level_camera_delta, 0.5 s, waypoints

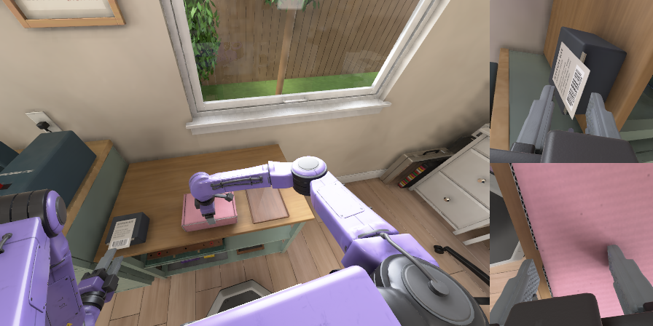R -144 664 309, 0 100 1, -19 -1 98, 74. L -458 647 137, -20 36 91, 16 93 -33, 36. Base. Camera 751, 0 75 67, 100 0 0

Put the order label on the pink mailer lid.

R501505499499500500499 L489501492499505509500 B500500500
